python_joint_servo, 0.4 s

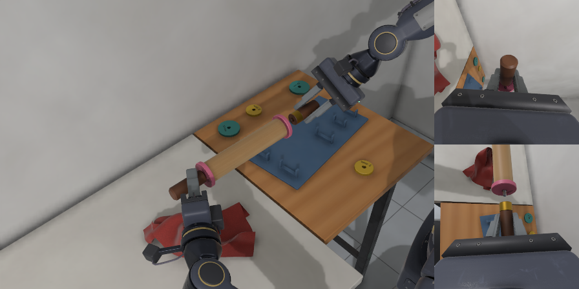R joints -33 40 1 103 15 8 95, 484 137 214, 38 58 -72, 88 1 47, 27. L joints 103 95 104 98 -37 41 -162, 483 444 216, 87 -50 0, 0 0 100, 27. Torso joints 542. Base. Camera -13 706 869, 59 -39 -71, -61 -79 -7
right.servo_j([-0.573, 0.703, 0.012, 1.798, 0.270, 0.142, 1.652])
right.gripper.move(0.027)
left.servo_j([1.790, 1.651, 1.816, 1.715, -0.650, 0.718, -2.819])
left.gripper.move(0.027)
torso.move(0.542)
base.move(0.000, 0.000, 0.000)

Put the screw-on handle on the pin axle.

right.servo_j([-0.577, 0.707, 0.009, 1.794, 0.271, 0.143, 1.654])
right.gripper.move(0.000)
left.servo_j([1.790, 1.656, 1.817, 1.715, -0.644, 0.718, -2.816])
left.gripper.move(0.000)
